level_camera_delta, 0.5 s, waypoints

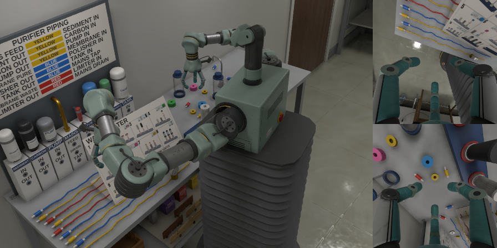R -26 1045 1703, 1 100 -1, -15 -1 -99, 60, tips 0 -38 147, 33 19 146, -33 19 147. L -311 895 1002, 0 100 1, -14 -1 99, 69, tips 0 43 147, 37 -21 147, -37 -21 147. Base. Camera 2017, -4 60 80, 100 6 0

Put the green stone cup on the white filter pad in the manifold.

R388542559501489501501t500500500i500500500m500500500 L500500500500500500501t500500500i500500500m500500500 B500500500
